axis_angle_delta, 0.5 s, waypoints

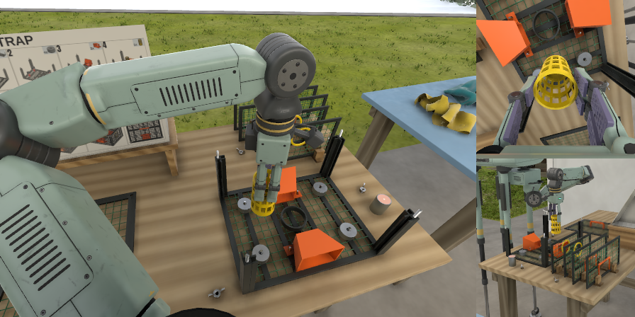R 491 -214 179, 0 1 -100, -86 50 1, 53. Base. Head -24 44. Camera 231 -33 548, 66 -29 -69, -41 -91 0

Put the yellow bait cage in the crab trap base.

position: -2.2 -8.5 -5.1; rotation: -0.93 -0.36 -0.04 0.5; gripper: 4.0
base: 0.0 0.0 0.0
head: -0.1 0.0
